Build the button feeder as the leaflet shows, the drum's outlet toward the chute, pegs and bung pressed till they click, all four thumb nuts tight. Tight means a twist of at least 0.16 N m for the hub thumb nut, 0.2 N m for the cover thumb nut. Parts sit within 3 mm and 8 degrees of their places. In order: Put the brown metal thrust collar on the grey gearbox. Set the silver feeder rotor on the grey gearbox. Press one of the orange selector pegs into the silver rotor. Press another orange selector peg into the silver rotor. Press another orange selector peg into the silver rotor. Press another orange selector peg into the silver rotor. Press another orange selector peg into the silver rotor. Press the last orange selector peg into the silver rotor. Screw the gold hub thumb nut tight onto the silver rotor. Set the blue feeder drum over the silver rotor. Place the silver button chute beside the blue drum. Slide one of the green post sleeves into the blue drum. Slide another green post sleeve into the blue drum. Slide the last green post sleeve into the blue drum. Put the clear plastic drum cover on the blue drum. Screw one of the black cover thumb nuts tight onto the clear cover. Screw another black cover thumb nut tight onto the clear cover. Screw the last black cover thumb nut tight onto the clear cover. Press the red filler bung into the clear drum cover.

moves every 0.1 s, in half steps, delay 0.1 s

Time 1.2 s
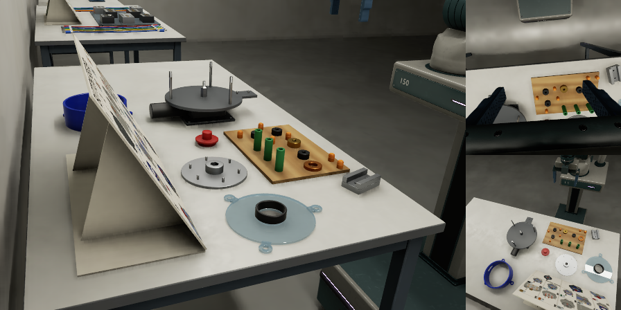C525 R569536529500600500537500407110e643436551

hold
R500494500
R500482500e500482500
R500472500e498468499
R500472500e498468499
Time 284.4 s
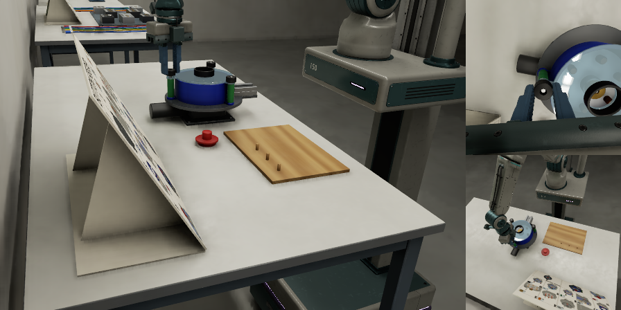C525 R460578541501600500589500545025e525461539

R500504500502610501500
R500504500502610501500
R500504500502610501500e505518455
R500504500502610501500
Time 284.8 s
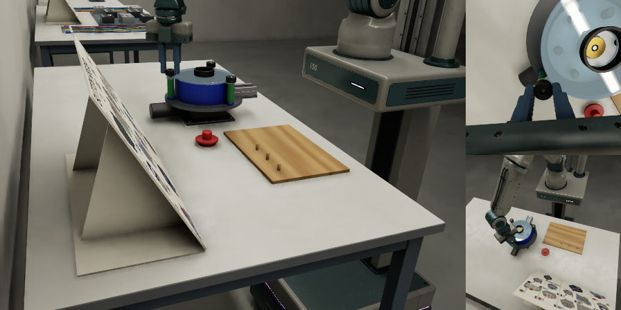C525 R460578541501600500594499465025e526463531

R500504500502610501500
R500504500502610501500
R499504502502610501500e506524453
R499502502502610501500
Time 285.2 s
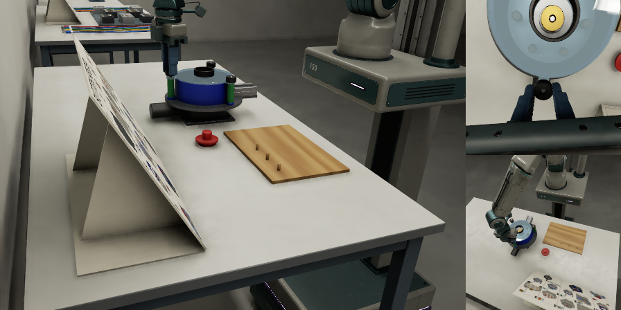C525 R460578541501600499529499404025e527467523

R500502500502610501500
R500502500502610501500
R502502501502610501500e504530457
R502502501502610501500
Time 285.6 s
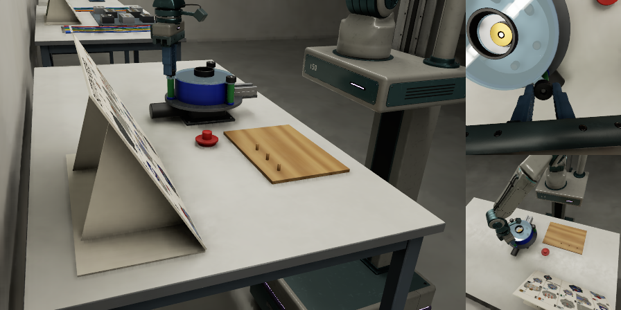C525 R460579541500600499458499409025e528472515

R502502501504610499500
R502502501503610499500
R502502501502610501500
R502502501502610501500e506534466
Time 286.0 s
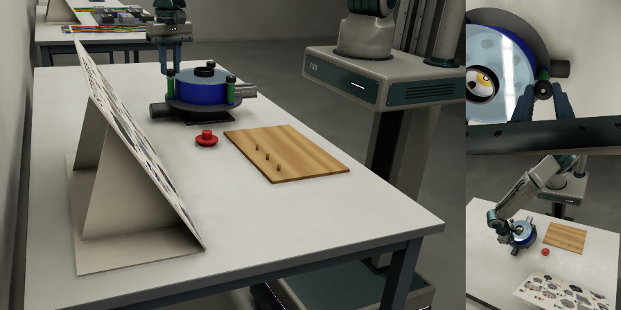C525 R460579541500600499405500468025e529478508

R503502499502610501500
R503502499502610501500
R501502498502610501500e504534472
R501502498502610501500
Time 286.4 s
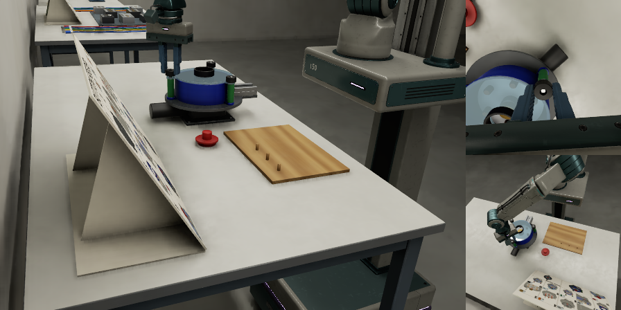C525 R460579541501600500412501548025e530484502

R501502498502602501500
R501502498502564501500e505520485
R501502498502524501500
hold
